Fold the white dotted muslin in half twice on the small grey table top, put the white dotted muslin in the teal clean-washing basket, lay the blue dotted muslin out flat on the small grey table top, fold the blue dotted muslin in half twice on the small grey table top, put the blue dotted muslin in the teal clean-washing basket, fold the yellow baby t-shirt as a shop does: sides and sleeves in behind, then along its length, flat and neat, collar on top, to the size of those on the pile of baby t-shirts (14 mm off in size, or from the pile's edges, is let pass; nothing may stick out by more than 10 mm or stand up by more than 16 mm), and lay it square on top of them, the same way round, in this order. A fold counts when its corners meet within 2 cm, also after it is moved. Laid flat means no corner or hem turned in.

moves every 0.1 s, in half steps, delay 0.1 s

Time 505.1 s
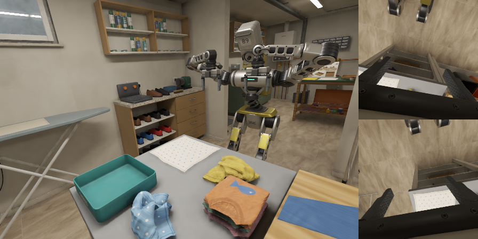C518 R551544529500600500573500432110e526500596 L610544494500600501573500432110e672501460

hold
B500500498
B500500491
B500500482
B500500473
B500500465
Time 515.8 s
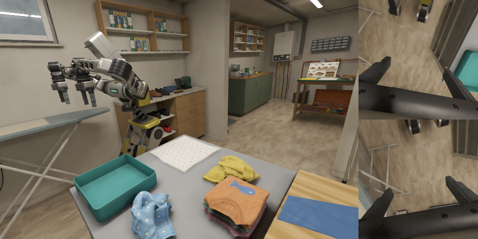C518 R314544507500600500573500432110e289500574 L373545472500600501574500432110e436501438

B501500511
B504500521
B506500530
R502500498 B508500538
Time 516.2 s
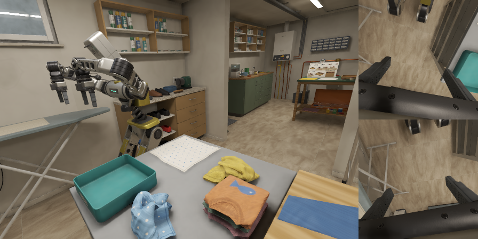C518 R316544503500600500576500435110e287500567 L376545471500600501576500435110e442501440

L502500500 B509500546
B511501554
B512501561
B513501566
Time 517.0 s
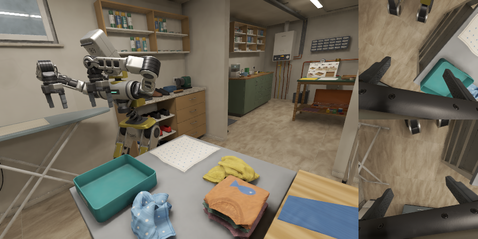C518 R337544463500600500595500470110e285500513 L405545457500600500595501470110e476501453

R500500498 B515501582
B515501582
B515501581
B515501579
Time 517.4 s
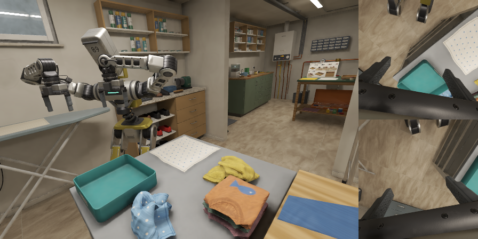C518 R354544446500600500600500491110e295500480 L422545455499600500600501491110e494501468

B515501577
R500500502 B514501573
B513501568
B512501562
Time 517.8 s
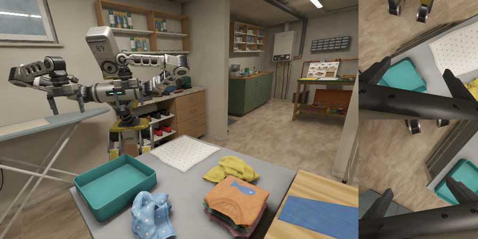C518 R376544432500600500599500514110e310500452 L440545456499600500599501514110e507501485

B510501556
B509500548
B507500541
R498500500 B506500533
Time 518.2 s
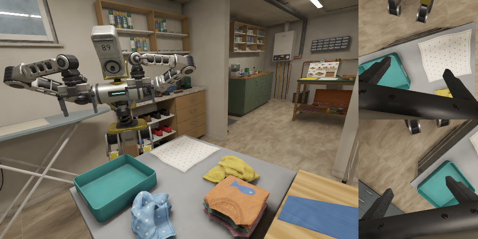C518 R393544426500600500596500529110e324500436 L452545460499600500596501529110e514501498

B505500524
R498500500 L498500500 B503500514
L498500498 B501500506
hold
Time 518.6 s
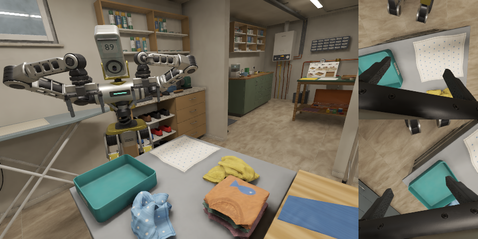C518 R399544424500600500594500535110e328500431 L457545461499600500594501535110e515501502

B500500502
B501500504
L500500500 B501500505
B501500506
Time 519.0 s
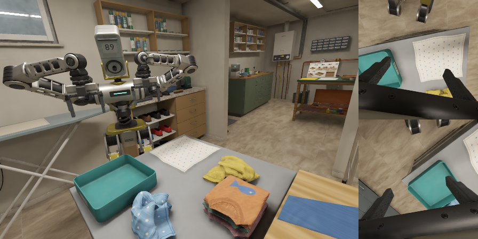C518 R400544424500600500593500536110e329500430 L457545462499600500593500536110e516501503

B502500508
B502500510
B502500511
B502500512
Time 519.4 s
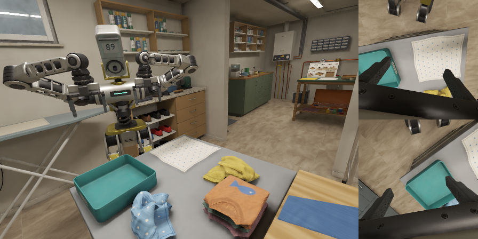C518 R403544423500600500592500538110e332500428 L459545462499600500592500539110e516501505

B503500513
B503500514
B503500515
B503500516
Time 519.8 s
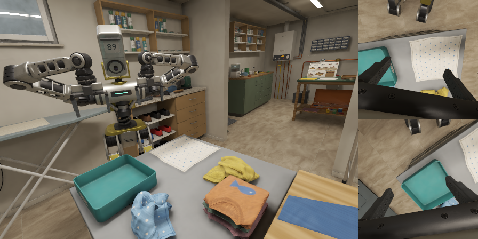C518 R407544422500600500591500542110e337500424 L462545464499600500591500542110e518501509

B503500517
B503500517
B503500517
B503500518
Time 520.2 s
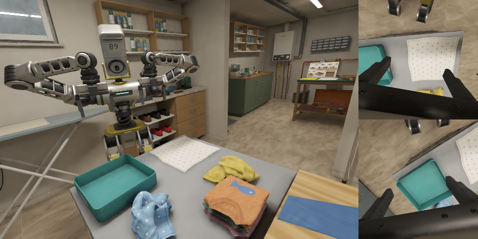C518 R414544421500600500588500547110e342500419 L466545466499600500588500547110e519501514

B503500518
B504500518
B504500518
B503500517
